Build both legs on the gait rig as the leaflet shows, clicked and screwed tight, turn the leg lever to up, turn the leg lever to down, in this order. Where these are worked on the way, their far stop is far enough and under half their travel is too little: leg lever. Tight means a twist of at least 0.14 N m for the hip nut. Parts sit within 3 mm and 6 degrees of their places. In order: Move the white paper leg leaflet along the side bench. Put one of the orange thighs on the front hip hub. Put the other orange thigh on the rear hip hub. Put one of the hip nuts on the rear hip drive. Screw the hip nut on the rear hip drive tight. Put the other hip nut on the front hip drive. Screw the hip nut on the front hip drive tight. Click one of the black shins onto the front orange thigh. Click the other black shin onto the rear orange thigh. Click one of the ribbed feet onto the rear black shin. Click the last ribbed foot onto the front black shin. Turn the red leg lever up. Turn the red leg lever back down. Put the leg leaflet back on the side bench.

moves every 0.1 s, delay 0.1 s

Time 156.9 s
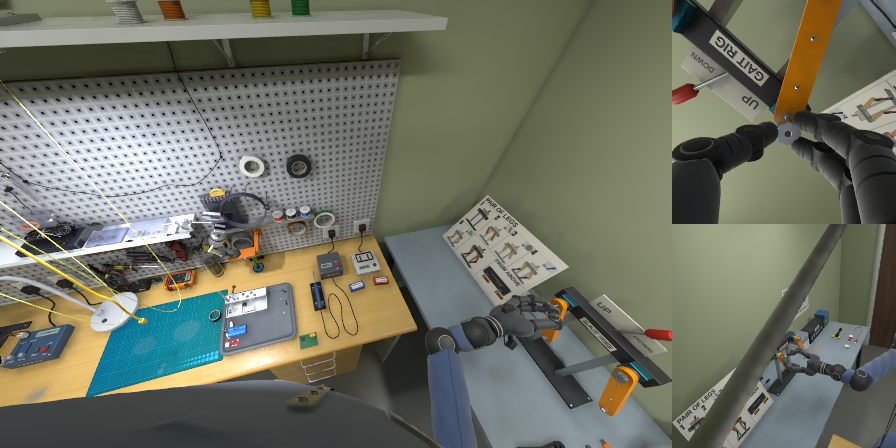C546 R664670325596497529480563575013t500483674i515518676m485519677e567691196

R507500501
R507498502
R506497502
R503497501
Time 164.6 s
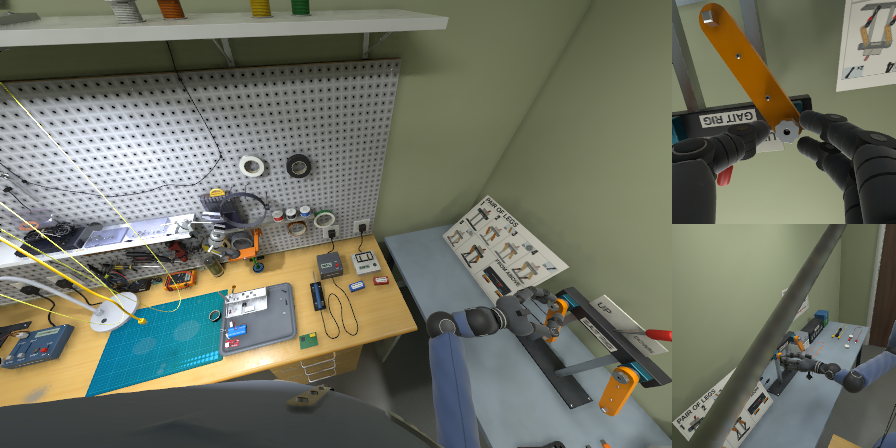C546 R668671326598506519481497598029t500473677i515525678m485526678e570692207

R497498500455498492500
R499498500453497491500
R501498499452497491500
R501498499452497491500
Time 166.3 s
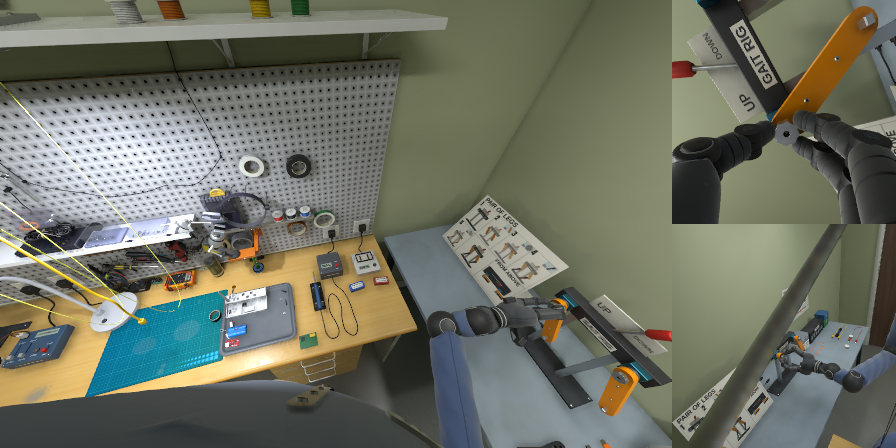C546 R668670326598506519485584551016t500480676i515518677m485519678e574691206

R498499499543502508500t500510497i500494499
R498499499548503508500i500494498
R498499499549503508500t500512496i500493498m500491497
R498499499549503508500e489501501
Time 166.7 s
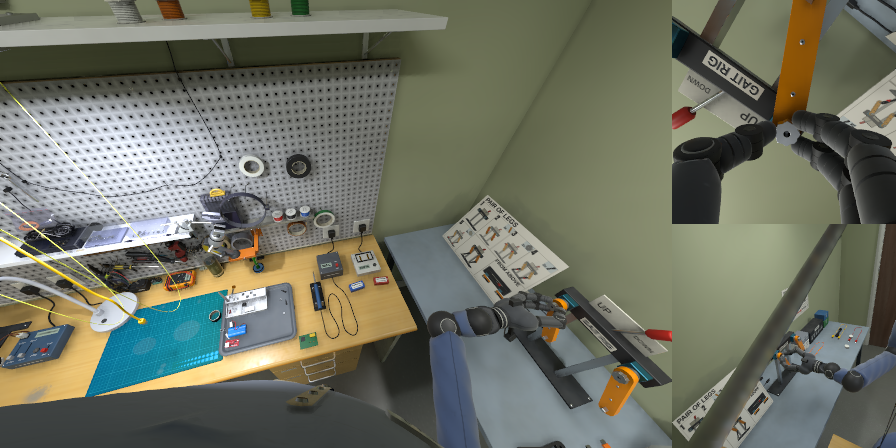C546 R668671326598506519480537591015t500481676i515517677m485519678e568692207

R498499499548502509500t500510496i500495498m500492497
R498498499549503509500t500508497i500496499m500493498
R498498499549503509500t500507497i500497499m500494498
R498498500548503508500e488500503
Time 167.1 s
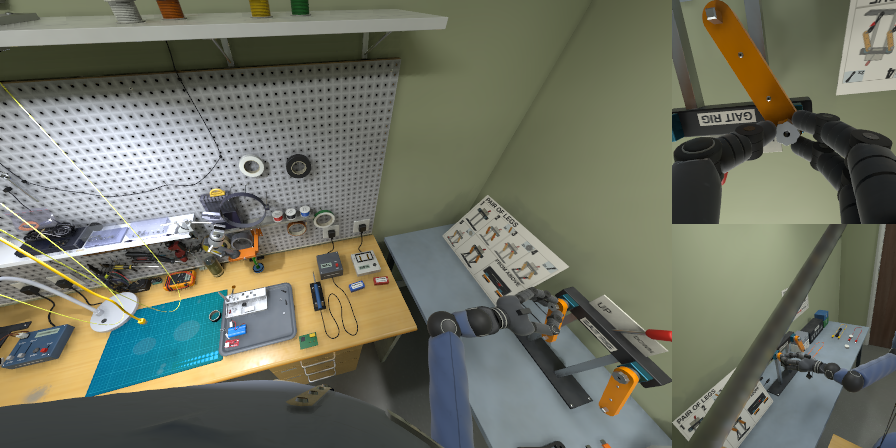C546 R668671326598507519484467593015t500480677i515518677m485518678e562692208

R498498500548503508500m500495498
R499498499549503508500m500495499
R498498499549503508500t500509497
R498498499549503508500m500495498
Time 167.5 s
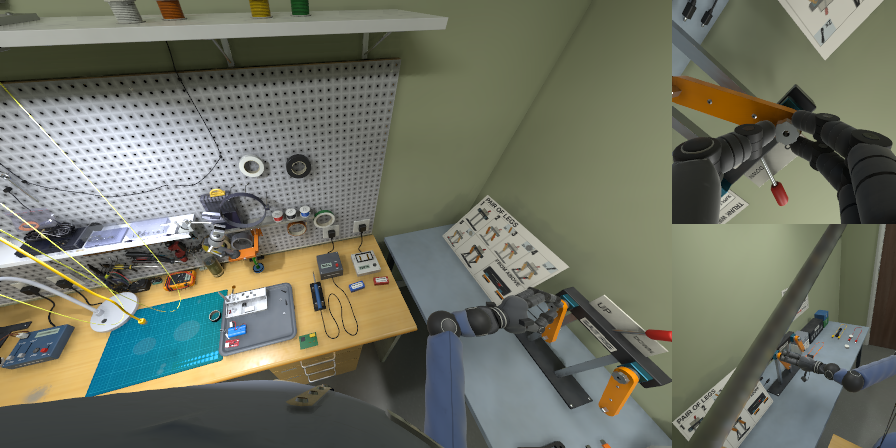C546 R668671326598506519496413550015t500480677i515517677m485518678e556692209

R499498499550503509500m500495498e486500505
R498497499550503509500t500508497
R498497499550503509500i500498500m500496499
R499497499551503509500
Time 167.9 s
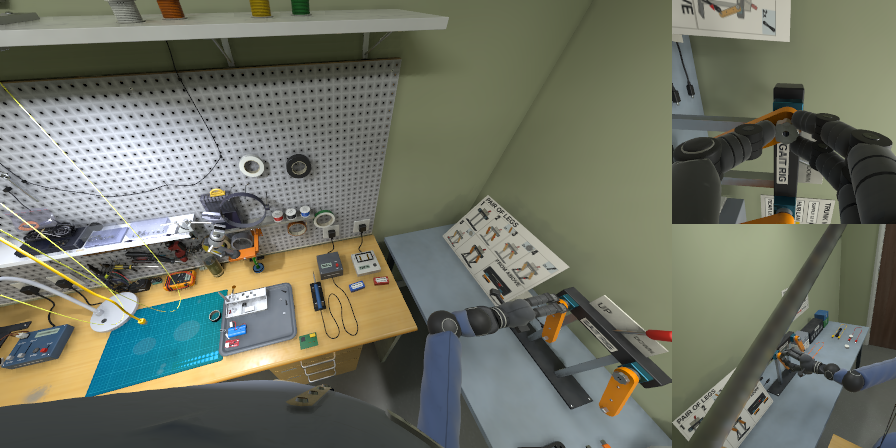C546 R668671326598507519511402481015t500480677i515517677m485518678e548692211

R499497499551503508500m500497499e485499506
R499497499550503508500t500508497
R499497499548503508500i500499500
R499497499545503508500t500507497e499499502
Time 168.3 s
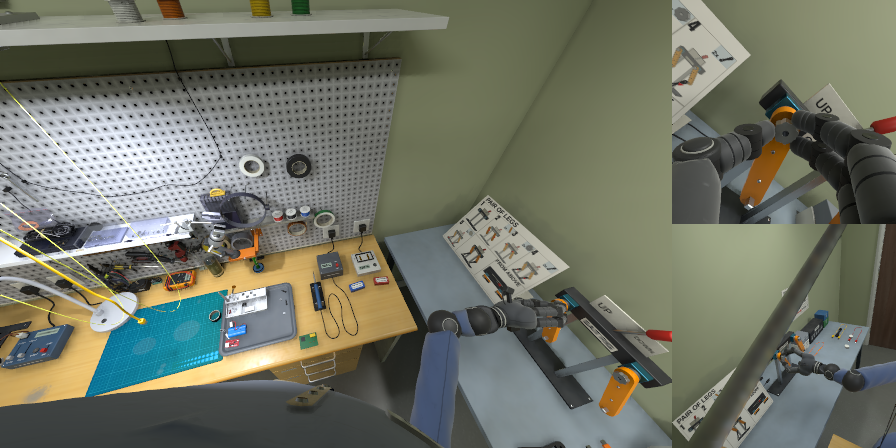C546 R668671327598506520520443420016t500479677i515517677m485518678e541691214

R499497498546503508500m500498499e510501497
R499497498549503508500
R499497498549503508500t500508498m500497499e496500503
R499497498547503508500t500510497i500497499m500496499e508501498
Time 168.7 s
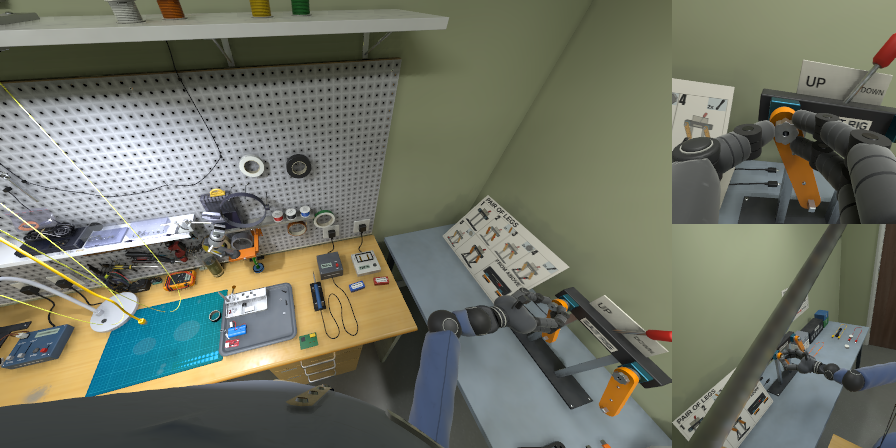C546 R668671327598506520520499402016t500479676i515518678m485518678e541691214

R499498498545503508500t500511496m500495498e507501498
R500498498544503508500t500509497i500496499
R499498498544503508500t500508497i500497499m500496498e501500501
R499498497546503508500t500507498m500496499e508501497
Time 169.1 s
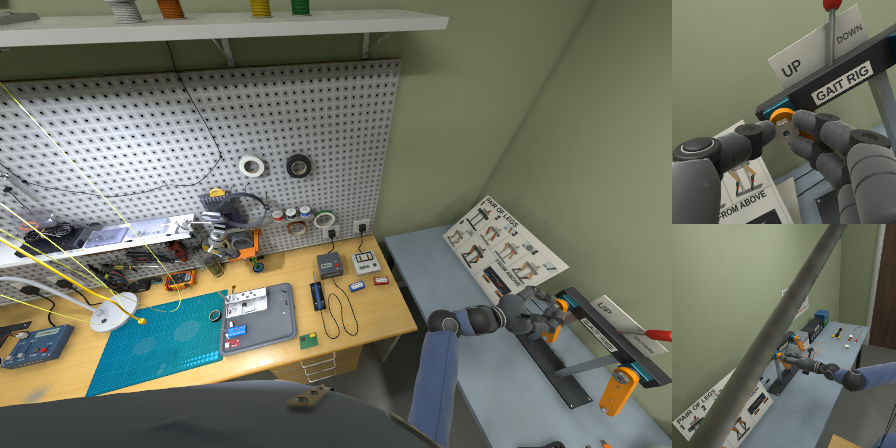C546 R668670327598506520512562422015t500480676i515518678m485518678e541691214

R500498497549503509500i500497499
R499498497537502507500e492499504
R499499498518501503500i500498499m500496499
Rt500506498
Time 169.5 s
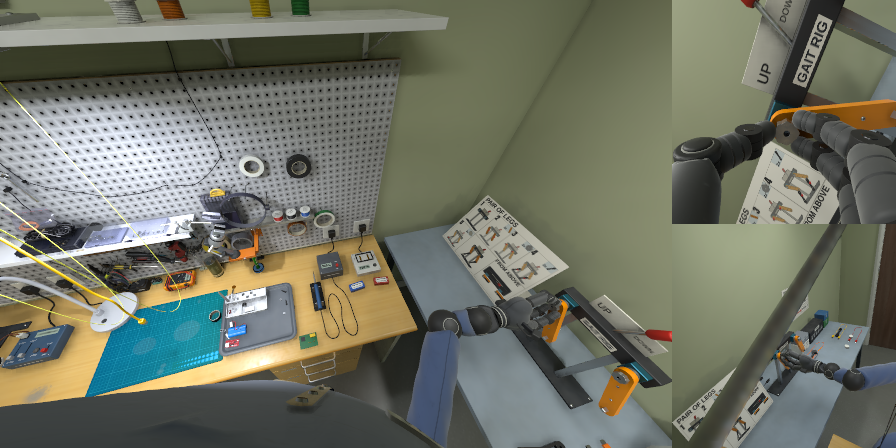C546 R668670326598506520499597476016t500480677i515518678m485519678e541691214

Rm500496499
Rt500505498i500498499m500497499
R499499499t500502499i500499500m500499500
R498499499t500499500i500501500m500501500
R498499499486500498500t500499500i500502500m500502500
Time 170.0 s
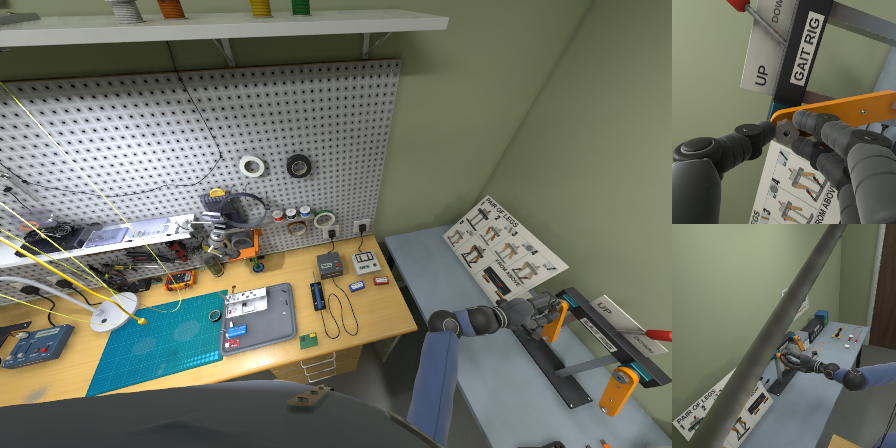C546 R668670327598506520499598478017t500479677i515519678m485519678e541691214

R498499499467499494500t500497500i500503500m500503500
R498499500454497491500t500497500i500504500m500504500e520502494
R499499500449497491500t500495500i500505500m500505500
R499499500449497491500t500495500i500504500e522502494
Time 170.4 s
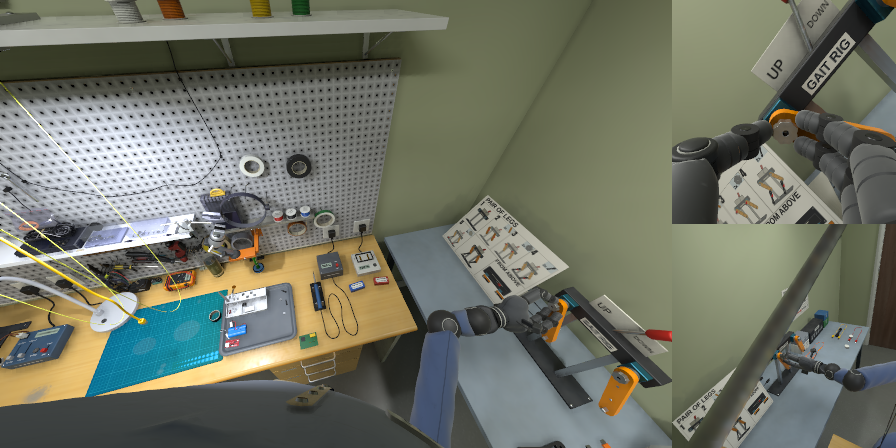C546 R668670327598506519510569428025t500475677i515522678m485523678e546692212

R498499501450497491500t500497500i500503500m500502500
R499499500449497491500t500499500
R499499500449497491500e520501496
R499499499450497491500
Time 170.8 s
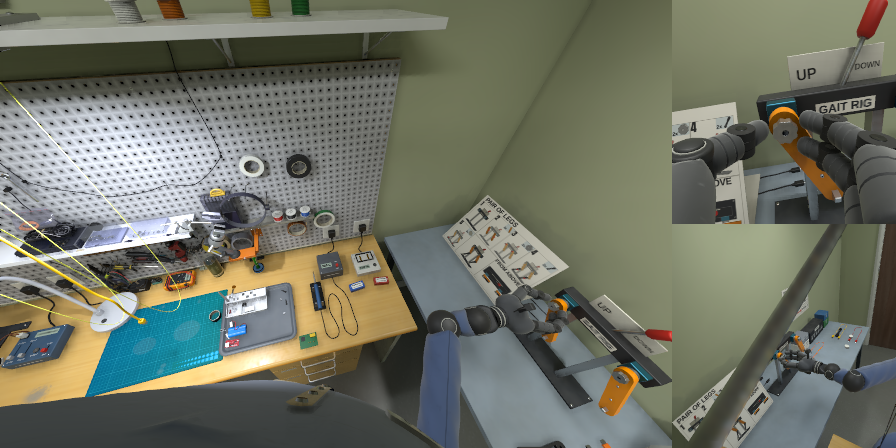C546 R668671327598506520520501402031t500472677i515525678m485525678e554692210

R499499499450497491500e520500496
R499499499450497491500
R498499499450497491500
R498498499452498491500e517500498
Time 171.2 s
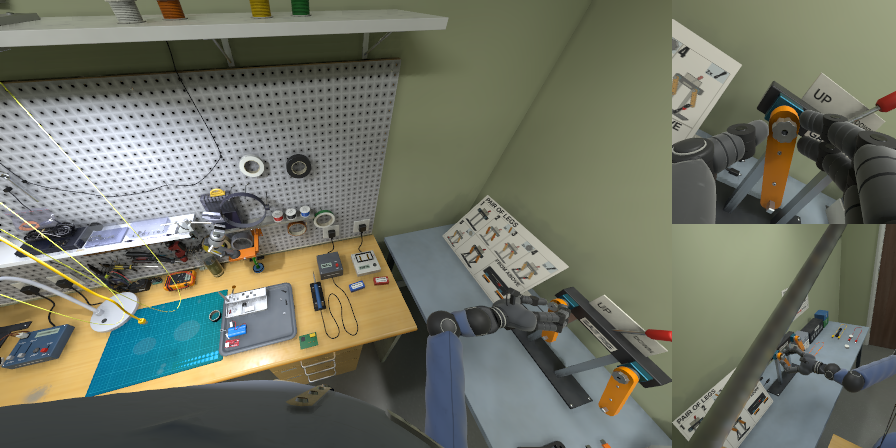C546 R668671327598506520520440422031t500472677i515525678m485525678e560692208

R499498499452498491500
R500498500452497491500
R499499499452497492500e516499498
R498498498452498492500
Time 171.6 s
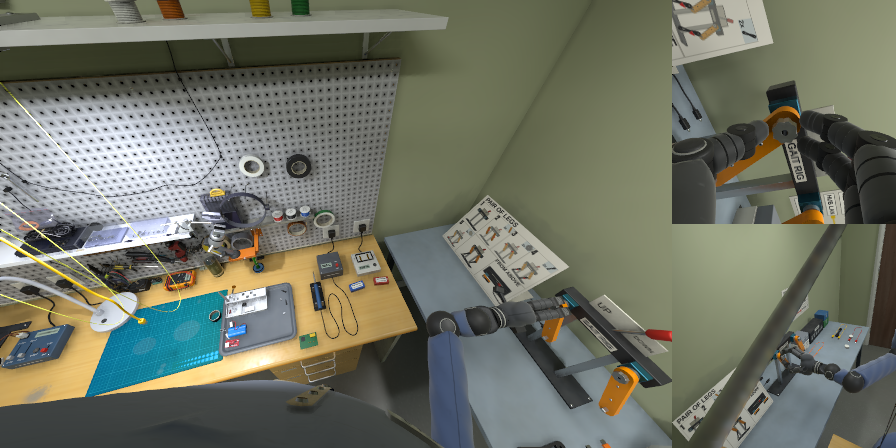C546 R668671327598506520509401489031t500472677i515525678m485525678e568692207

R499498498453498491500
R499498499455497492500
R499498499455497492500e494500501
R499498499454498492500
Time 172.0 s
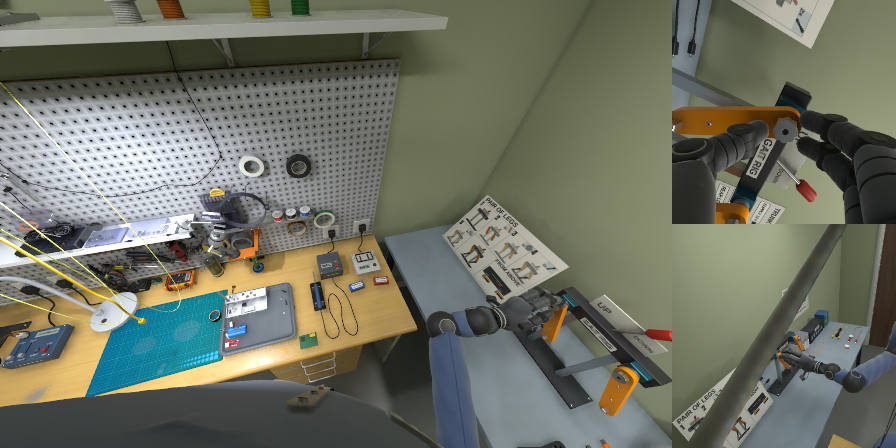C546 R668671326598506520497411546031t500472677i515525678m485525678e571692206

R498498499453498491500
R499498499453497491500
R499498499454497492500e501500500
R499498499455498492500e489501503
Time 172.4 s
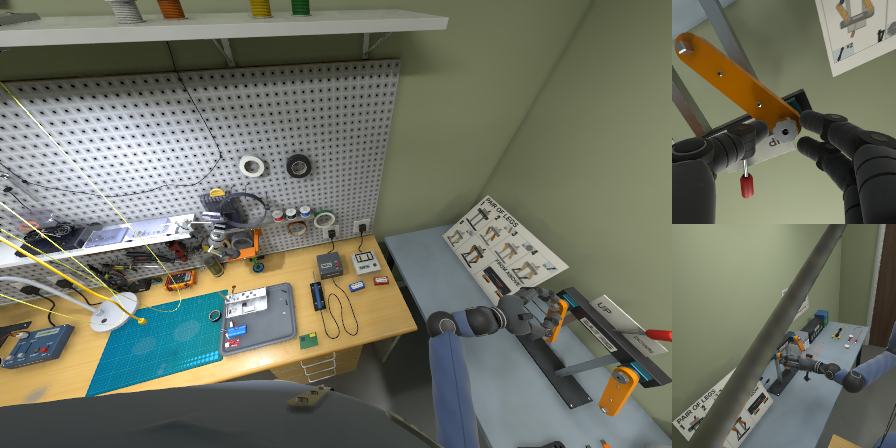C546 R668671326598506519484468593031t500472677i515525678m485525678e571692206

R498497499454498491500
R498497499452497491500
R500498500452497491500
R501498500452498491500e508500501
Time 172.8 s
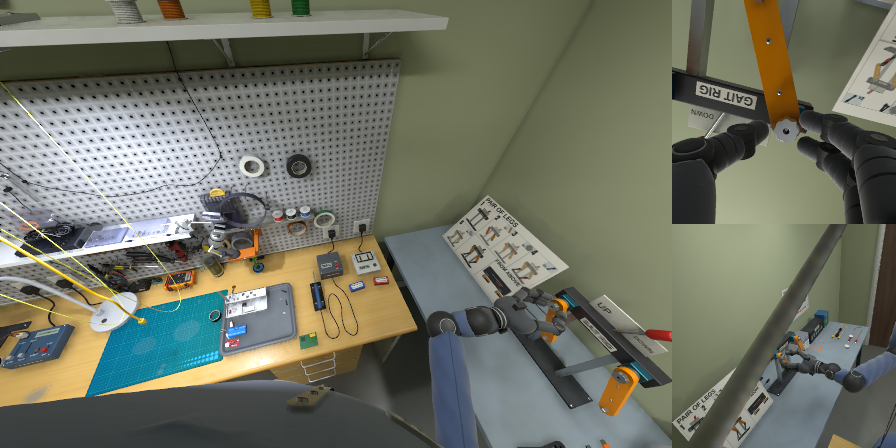C546 R668671326598506519480536591031t500472677i515525678m485525678e572692206

R500498500453498492500e492501504
R498498500455498492500
R497498500469498494500
R499498499486499497500
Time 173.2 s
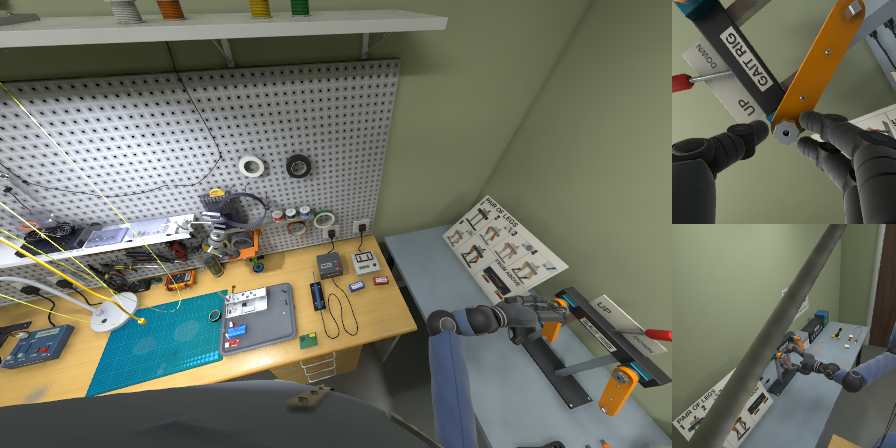C546 R668670326598506519485583553031t500472677i515525678m485525678e571692207

hold
hold
Rt500503500i500499500m500498500
Rt500506500i500495500m500495500
Rm500495500
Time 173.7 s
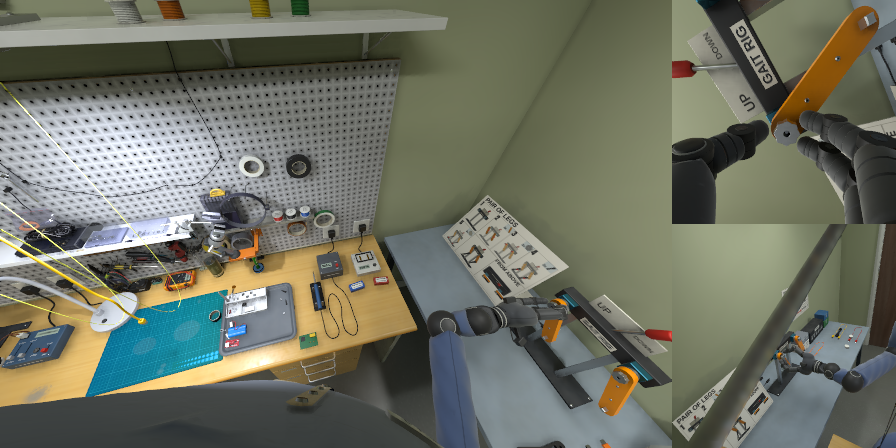C546 R668670326598506519485584551030t500473677i515525678m485525678e571692207

Rt500506500i500495500m500495500
Rt500502500i500499500m500499500
Rt500507497i500495498m500494498
Rt500511496i500493498m500492497
R499499500514501502500t500507497i500495499m500494498
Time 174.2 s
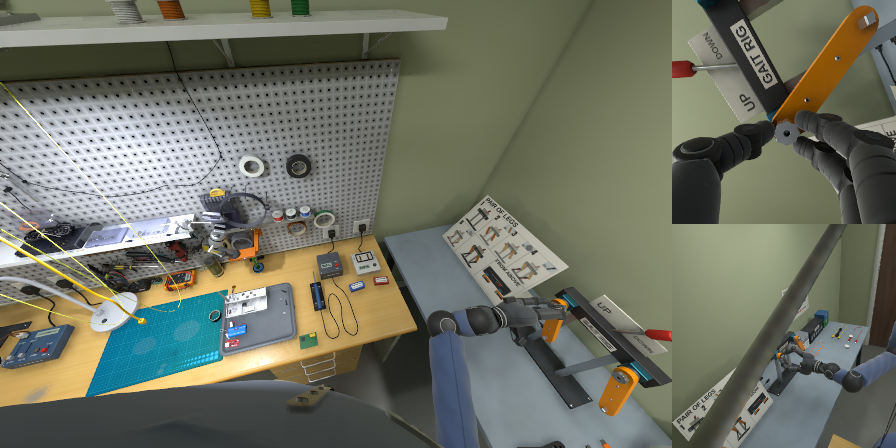C546 R668670326598506519485584552017t500480676i515519677m485520678e571692207

R498499499533502506500t500507497i500496499m500494498
R498499499545502508500t500508497i500496499m500494498
R498499499548502508500t500509496i500495498m500493498
R498499499548503508500t500511496i500494498m500492498
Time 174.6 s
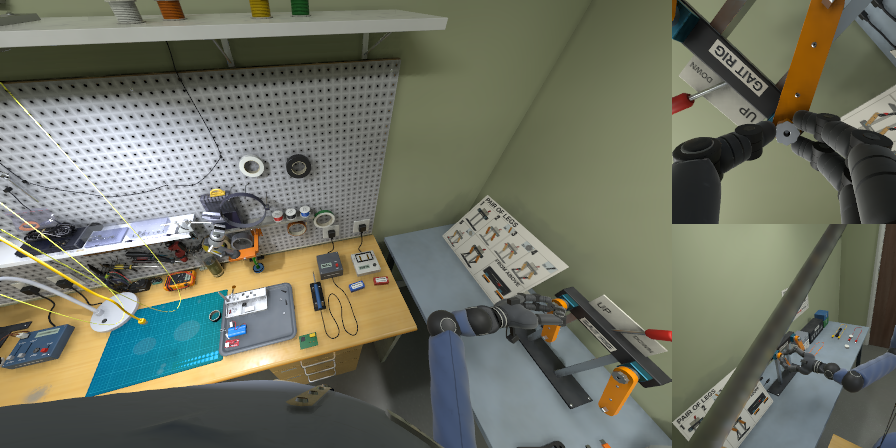C546 R668671326598506519480550585016t500480676i515518677m485519677e565692207

R498499500549503508500
R498499500549503508500
R498499500548502508500e487500503
R498499500548503508500
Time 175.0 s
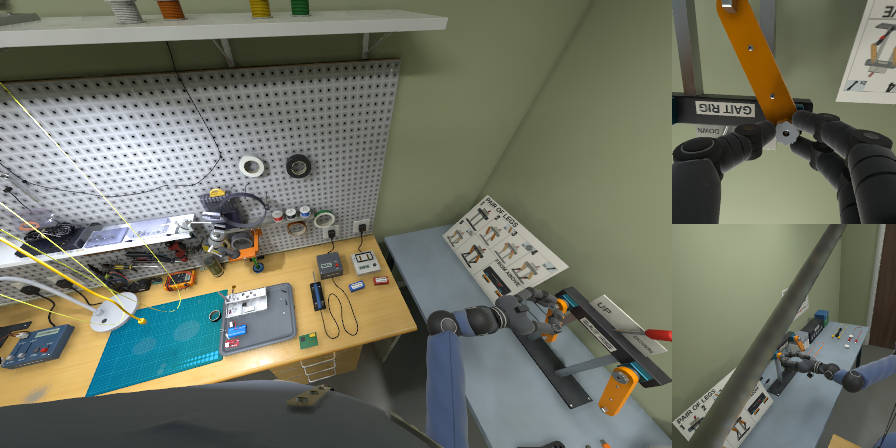C546 R668671326598506519483481597015t500480676i515518677m485518678e558692209

R498498500549503508500t500510496i500496499m500495498
R498498500550503509500t500509496i500497499
R498498500551502509500e486500505
R498498500551503508500
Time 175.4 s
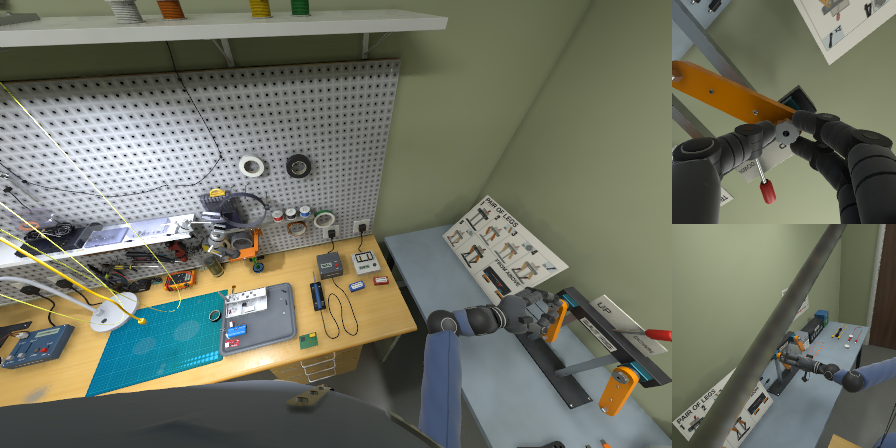C546 R668671326598506519492427567015t500480676i515517677m485518678e552692211

R498498500551503508500t500511496
R498498500550503509500t500512496i500496499m500494498
R498497500549503509500e484498507
R498497500547503508500i500495499
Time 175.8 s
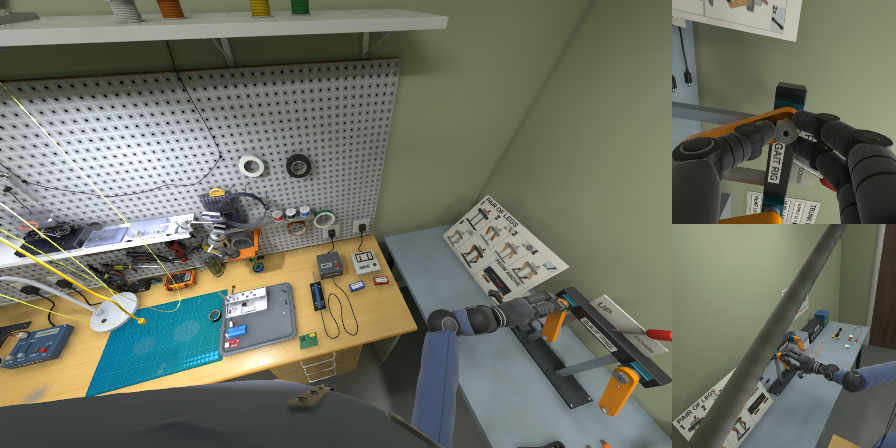C546 R668671327598506519506400501015t500480676i515517677m485518677e545692213

R498497500545503507500t500511496i500496499e503500500
R498497500545502507500e509501497
R499497499544502507500t500510496i500497499m500495498
R499497499545503508500e493499504
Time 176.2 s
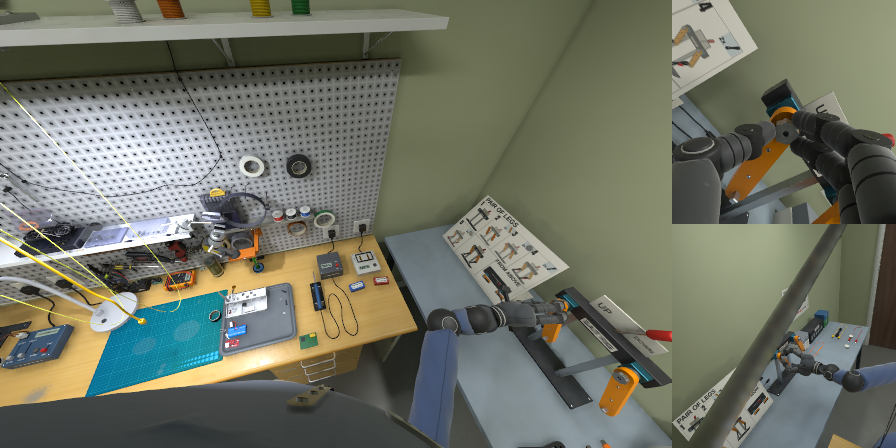C546 R668671327598506519518428433015t500480676i515517677m485518678e542691214

R498496499544503508500t500509497i500498500m500496499e508501499
R498497499545503507500e508501498
R499497499548503508500i500497499m500495498
R499496498549503508500t500508497e495499503
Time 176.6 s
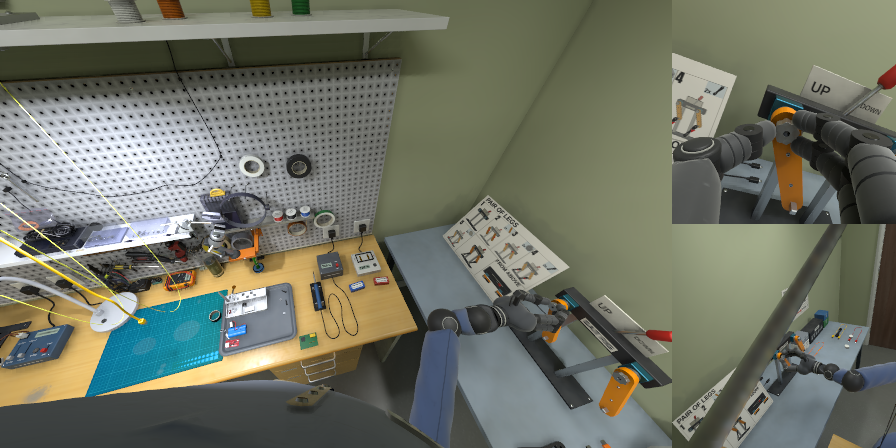C546 R668671327598506519520486403015t500480676i515518677m485518678e542691215

R499497498548503508500t500507497i500497499m500495498e507501498
R499497498545503508500
R499497498544503508500i500498499e493499504
R499498498544503507500t500508497i500497499e506501498
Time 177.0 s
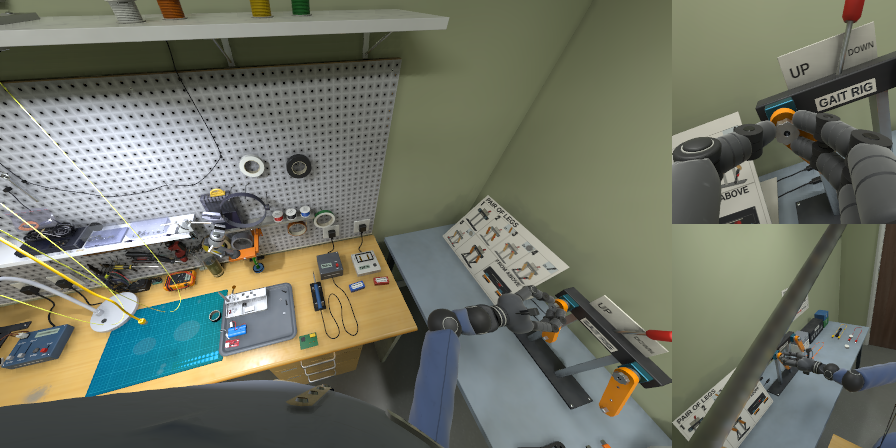C546 R668670327598507519513553416015t500481676i515518677m485519678e541691215

R499498497546503507500t500509497i500496498m500493497e509502496
R499498497547503508500i500494498
R499498498540502507500t500510497e489498505
R498499498522501504500t500510496i500494498m500492497
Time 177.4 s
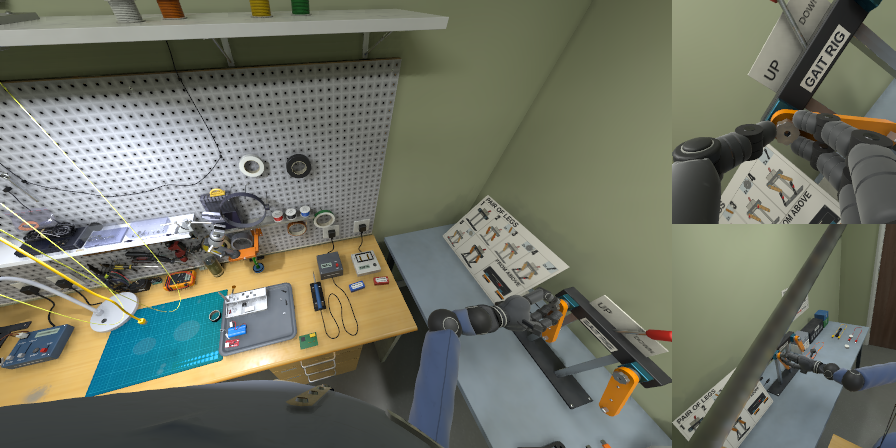C546 R668670327598506519501594466015t500481676i515518677m485519677e540691215

Ri500493498
Rm500492498
Rt500509497i500494498
Rt500505498i500497499m500496499
R497499499t500501500i500499500m500499500
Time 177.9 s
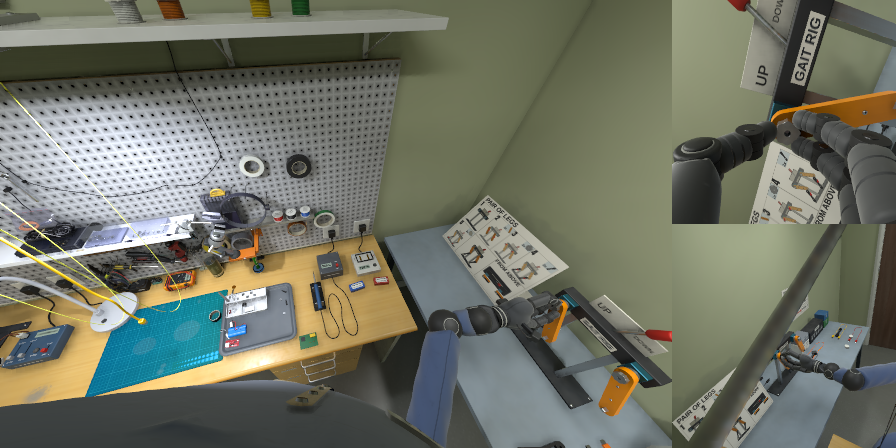C546 R669670327598506519499597478015t500481676i515518678m485519678e540691215

R497499499490500498500t500499500i500502500m500502500
R497499500471499495500t500498500i500503500m500503500e511502498
R498499500456498492500t500497499i500504499m500504499
R499499500450497491500t500495500i500505500m500505500
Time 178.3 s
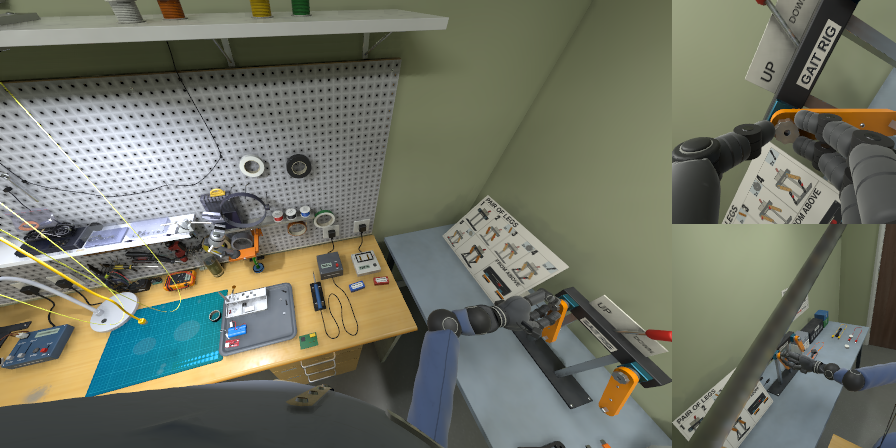C546 R668670327598506519506584445021t500478676i515521678m485522678e543692214

R499499500449497491500t500494500m500505500e521502495
R498500500449498492500m500503500
R499499500449498491500t500498500m500501500e520501497
R498499501449497491500
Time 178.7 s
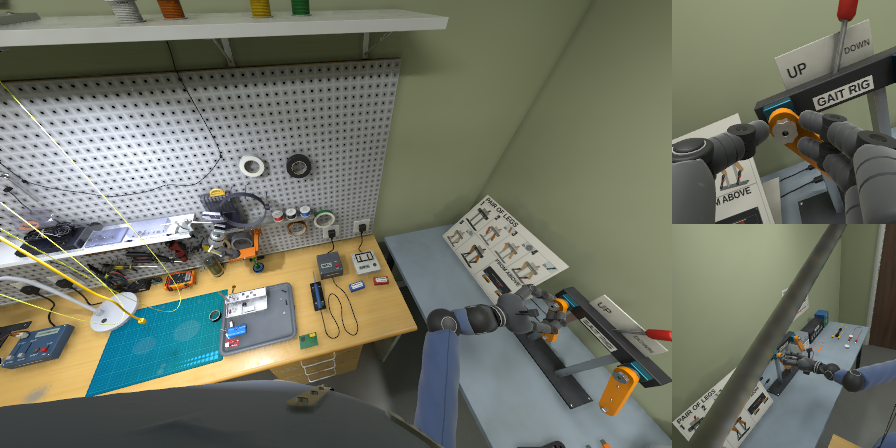C546 R668671327598506519516532407030t500473676i515525678m485526678e549692212

R499499499450497491500
R499499499450497492500e519501496
R499499499450497491500
R499499499449497491500
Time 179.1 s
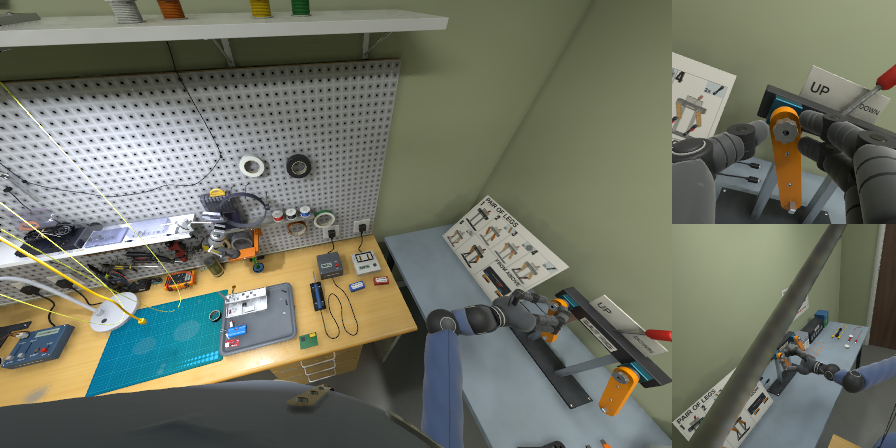C546 R668671327598506519520460411030t500473676i515525678m485526678e557692210

R498499499449498491500e518499498
R499498499450498491500
R499499499450497491500
R499499498450497492500e516500497
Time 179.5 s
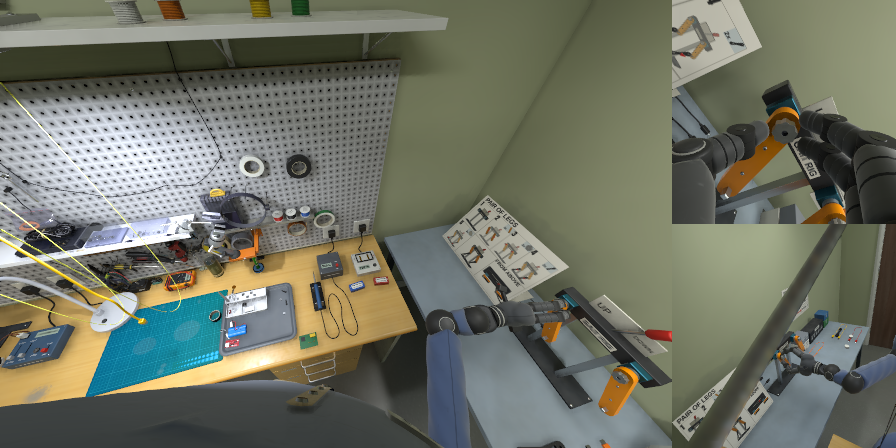C546 R668671327598506519511405470030t500473676i515525678m485526678e565692208

R499498499450498492500
R499498499452498492500
R499499499454498492500
R499498499455497492500e495500499
